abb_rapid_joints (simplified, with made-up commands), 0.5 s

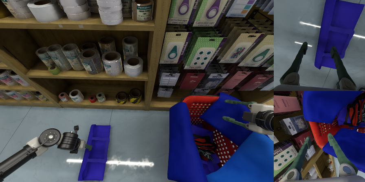R joints 71 85 -44 138 -46 -42 -144, 576 -424 497, 61 2 -79, -79 8 -61, 65. L joints 49 40 -37 92 -55 -59 95, 443 382 134, 3 13 -99, 5 -99 -13, 90. Torso joints 11. Camera 326 3 978, 59 2 -81, 4 -100 0
T_ROB_R: MoveAbsJ [71.4,85.1,-44.1,138.3,-45.6,-42.3,-144.3], v10, fine, tool0;
T_ROB_R: g_MoveTo 64.8;
T_ROB_L: MoveAbsJ [48.8,40.1,-36.8,92.3,-54.5,-58.7,94.7], v10, fine, tool0;
T_ROB_L: g_MoveTo 89.6;
Set_torso [10.9];

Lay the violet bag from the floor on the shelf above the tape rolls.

T_ROB_R: MoveAbsJ [71.3,85.1,-44.1,138.2,-45.5,-42.3,-144.4], v10, fine, tool0;
T_ROB_L: MoveAbsJ [49.8,39.1,-41.7,86.2,-43.3,-55.7,86.4], v50, fine, tool0;
